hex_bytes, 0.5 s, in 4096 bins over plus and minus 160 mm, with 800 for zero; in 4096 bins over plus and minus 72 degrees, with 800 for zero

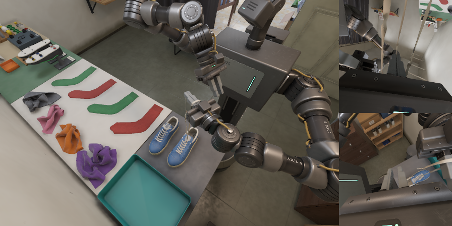R 171 475 416, 37 77 -52, -81 0 -58, 14. L 50 460 394, -50 0 86, -86 0 -50, 0. Base. Camera 920, -4 83 56, 100 4 0

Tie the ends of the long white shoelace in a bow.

68890357A8C096476DF1D800800800800800800FFF800800800
